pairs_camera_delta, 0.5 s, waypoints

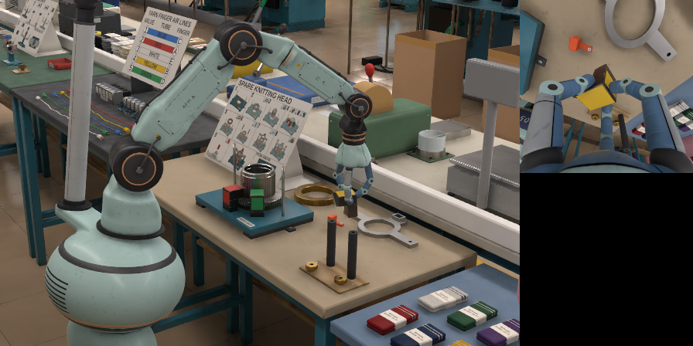R 244 59 2121, 2 94 35, 63 26 -73, 30, tips 0 -28 146, 10 7 140, -24 15 146. Base. Camera 937, 0 -94 -35

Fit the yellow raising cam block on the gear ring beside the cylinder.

position x=-77 y=-90 z=+66 rotation rx=-0.4 ry=-39.5 rz=-14.3 grip=-14 thumb thumb_x=+0 thumb_y=+22 thumb_z=-9 index index_x=-11 index_y=-6 index_z=-7 middle middle_x=+22 middle_y=-24 middle_z=-16
